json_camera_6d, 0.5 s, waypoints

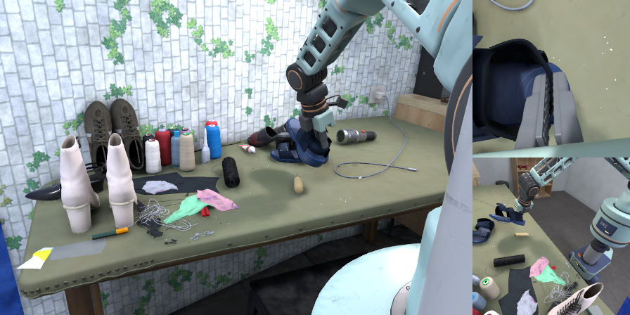R 244 -21 995, 31 80 51, 42 36 -83, 5. Camera 450, 1 -93 -36
{"arm": {"position": [0.244, -0.021, 0.995], "rotation": [0.851, -0.476, 0.224, 0.421, 0.362, -0.831], "gripper": 0.005}}

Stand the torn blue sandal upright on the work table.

{"arm": {"position": [0.348, 0.012, 0.973], "rotation": [0.391, -0.806, 0.445, 0.689, -0.064, -0.722], "gripper": 0.000}}
